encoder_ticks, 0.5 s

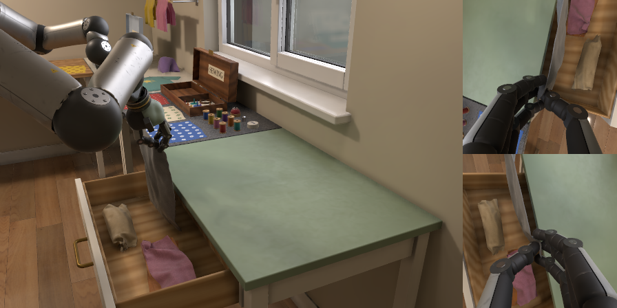R joints 49 44 -59 123 -73 -34 153, 483 -78 925, 34 37 -86, 94 -14 31, 0, tips 0 -9 146, 23 -1 145, 0 8 149, -23 -4 145. L joints 43 53 -52 125 -71 -29 146, 479 136 922, 34 -37 -87, -94 -14 -31, 0, tips 0 6 145, 23 1 145, 0 -9 149, -23 3 145. Torso joints 776. Base. Camera 238 -1102 1327, 37 84 -39, 91 -41 -1
2609,2546,1375,3447,1214,1664,3790,0,0,-9,146,23,-1,145,0,8,149,-23,-4,145,2537,2647,1453,3471,1241,1716,3709,0,0,6,145,23,1,145,0,-9,149,-23,3,145,776,0,0,2048

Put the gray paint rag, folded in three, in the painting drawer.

2567,2550,1342,3488,1221,1592,3802,0,0,0,141,23,-2,144,0,-3,145,-23,-3,145,2491,2655,1424,3516,1256,1642,3716,0,0,-1,141,23,1,145,0,2,145,-23,4,145,776,0,0,2048
